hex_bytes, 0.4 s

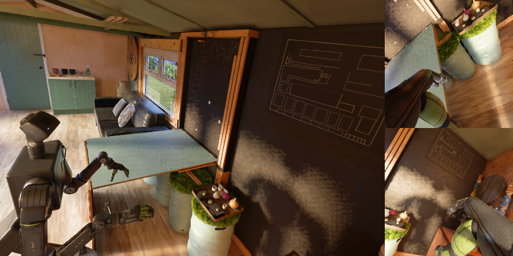R -156 832 789, 66 63 40, 65 -75 11, 70, tips 15 4 124, 21 89 125, 4 90 125, -12 90 122, -28 92 108. L -442 935 1214, 0 100 1, -81 0 -58, 96, tips 15 12 123, 21 -105 125, 4 -106 125, -12 -107 121, -28 -105 102. Base. Camera 1761, 4 37 93, 99 -11 0

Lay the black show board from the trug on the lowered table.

80180180380080080045D8008008008008008008008008008008008008008008007F68037FE7EF80E8000008008008008008008008008008008008008008008008009953EC7E2
